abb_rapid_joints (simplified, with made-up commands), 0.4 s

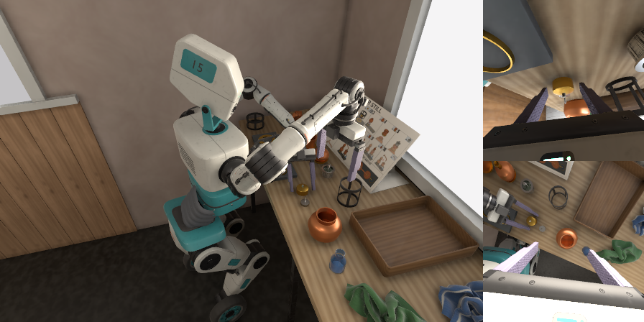R joints 13 139 9 93 141 -107 9, 298 -412 299, 0 0 -100, 0 -100 0, 128. L joints 111 -5 -118 83 -15 39 -73, 338 -228 24, -33 -63 -71, 89 -46 1, 81. Torso joints 198. Base. Camera -290 -911 914, 35 70 -62, 87 -50 -6
T_ROB_R: MoveAbsJ [13.1,139.1,8.6,92.6,141.5,-106.5,8.7], v10, fine, tool0;
T_ROB_R: g_MoveTo 128.0;
T_ROB_L: MoveAbsJ [111.1,-4.6,-118.0,83.2,-15.2,38.6,-72.8], v10, fine, tool0;
T_ROB_L: g_MoveTo 81.3;
Set_torso [197.7];
Set_base [0.0,0.0,0.0];

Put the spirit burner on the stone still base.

T_ROB_L: g_MoveTo 36.0;
